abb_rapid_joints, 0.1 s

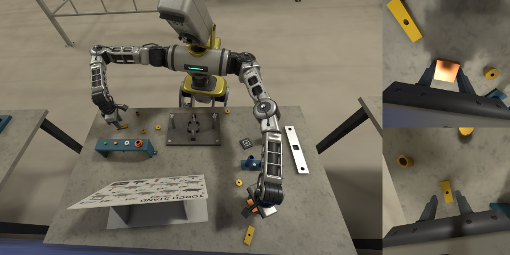R joints 117 80 -121 113 -87 85 -85, 370 -381 38, 0 0 -100, 90 43 0, 44. L joints 94 24 -121 25 -61 80 -57, 614 356 13, 0 0 -100, -82 -57 0, 50. Torso joints 348. Base. Camera 781 183 800, -51 -19 -84, -24 97 -7
T_ROB_R: MoveAbsJ [117.0,80.2,-120.7,112.7,-87.2,84.7,-84.5], vmax, fine, tool0;
T_ROB_R: g_MoveTo 43.9;
T_ROB_L: MoveAbsJ [93.5,24.2,-121.2,25.3,-61.4,80.5,-57.3], vmax, fine, tool0;
T_ROB_L: g_MoveTo 49.7;
Set_torso [348.2];
Set_base [0.0,0.0,0.0];

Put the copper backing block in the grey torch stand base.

T_ROB_R: MoveAbsJ [117.0,80.3,-120.7,112.7,-87.3,84.8,-84.6], vmax, fine, tool0;
T_ROB_L: MoveAbsJ [97.3,27.4,-121.7,34.0,-62.5,79.9,-55.2], vmax, fine, tool0;
T_ROB_L: g_MoveTo 39.3;
